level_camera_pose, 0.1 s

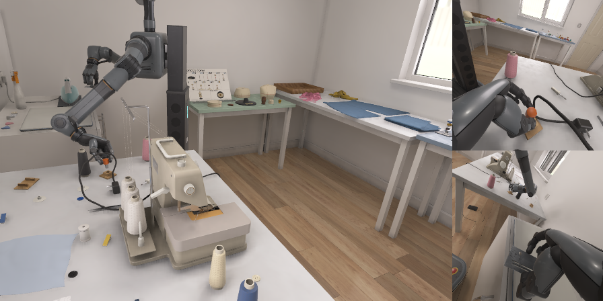R -767 362 1739, 1 100 0, -4 0 -100, 23, tips 17 19 108, 26 72 109, 6 44 70, -13 41 62. L -453 512 1059, 46 68 -58, -68 -15 -71, 6, tips 16 -30 123, 25 -62 124, 6 -45 64, -14 -42 56. Base. Camera 1312, 2 38 92, 100 -6 0
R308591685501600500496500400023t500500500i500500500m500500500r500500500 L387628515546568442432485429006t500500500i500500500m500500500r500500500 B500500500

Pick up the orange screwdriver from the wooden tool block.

R308591685501600500496500400008t501504499i500497499 L384626519546568443432485428000t502488497i499510497r500501500
